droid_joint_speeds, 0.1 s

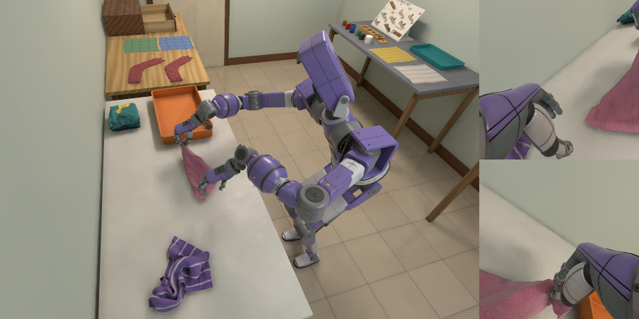R joints 89 44 -47 83 40 -65 33, 688 -279 93, 15 -1 -99, 99 -6 15, 1, tips 16 34 124, 22 49 125, 4 49 126, -13 47 122. L joints 121 32 -91 101 49 -71 70, 612 47 125, 10 -1 -99, -99 11 -10, 51, tips 15 -14 124, 21 -80 125, 4 -81 125, -12 -81 122. Torso joints 342. Base. Camera 765 762 1034, -24 -66 -71, -96 29 5

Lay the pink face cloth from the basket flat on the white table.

[-0.04, -0.01, -0.01, -0.03, -0.01, 0.04, 0.00, 1.00, 0.000, 0.000, 0.000, 0.000, 0.000, 0.000, 0.000, 0.000, 0.000, 0.000, 0.000, 0.000, -0.07, -0.45, -0.04, -0.21, -0.10, -0.24, 0.28, 0.58, 0.000, -0.089, -0.010, 0.000, 0.051, -0.010, 0.000, 0.024, -0.010, 0.000, 0.000, 0.000, 0.017, 0.000, 0.000, 0.00]
